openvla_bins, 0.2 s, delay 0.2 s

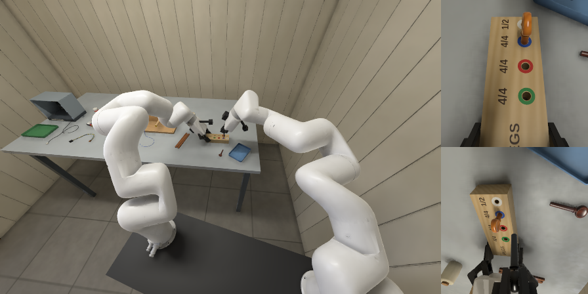R 22 -104 863, -43 43 79, -18 82 -54, 7. L -85 -72 989, 59 59 55, -8 73 -68, 56. Camera 706, 0 -68 -73

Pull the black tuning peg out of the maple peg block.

140 136 122 148 130 93 0 123 125 131 130 111 109 115
